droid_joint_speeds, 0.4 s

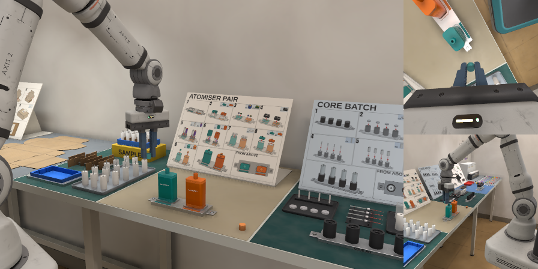R joints -13 18 112 1 51 -65, 514 104 939, 0 1 -100, -97 23 0, 16. Torso joints 429. Base. Camera -61 -696 1208, 68 70 -21, 72 -70 0

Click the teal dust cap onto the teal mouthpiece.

[0.27, 0.08, -0.06, 0.00, -0.03, -0.27, 0.91, 0.000, 0.000, 0.000, 0.000]
